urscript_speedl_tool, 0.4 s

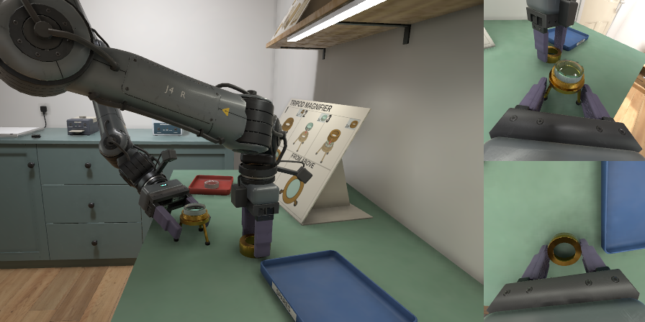R 33 298 590, 0 100 0, 31 0 -95, 59. L -99 290 644, 69 38 -62, -67 0 -75, 66. Base. Camera 317, 1 23 97, 100 -2 0

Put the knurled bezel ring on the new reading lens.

speedl(in_tool([-0.001, -0.003, -0.068, 0.00, 0.00, -0.17]), a=5) # right
rq_move(128) # right
speedl(in_tool([0.000, 0.000, 0.000, 0.00, 0.00, 0.00]), a=5) # left
rq_move(109) # left
set_base([0.000, 0.000, 0.000])
